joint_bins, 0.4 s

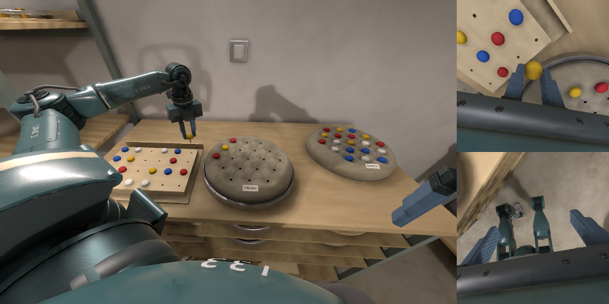R joints 119 44 -87 122 -60 98 -99, 323 -141 272, 0 0 -100, 0 -100 0, 110. L joints 101 81 -94 99 -87 97 -96, 403 463 150, -1 0 -100, 92 -39 -1, 26. Torso joints 357. Base. Head 36 40. Camera 98 51 475, 62 45 -64, 59 -80 0

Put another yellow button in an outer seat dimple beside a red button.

128 128 128 127 129 129 128 255 124 69 125 90 134 119 149 1 127 128 128 128 128 128
